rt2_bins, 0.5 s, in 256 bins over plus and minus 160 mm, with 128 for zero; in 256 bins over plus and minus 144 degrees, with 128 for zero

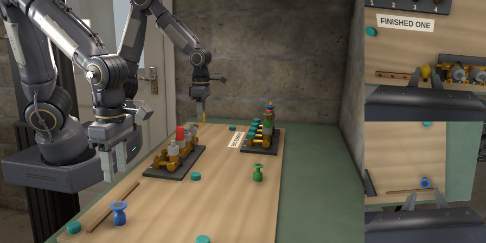R 348 -336 145, 0 0 -100, 1 -100 0, 46. L 380 252 124, 0 0 -100, 1 -100 0, 26. Base. Camera 715 -909 447, -32 91 -27, 94 33 -3

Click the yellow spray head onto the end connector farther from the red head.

0 128 128 128 128 128 128 148 123 65 158 128 128 128 255 128 128 128
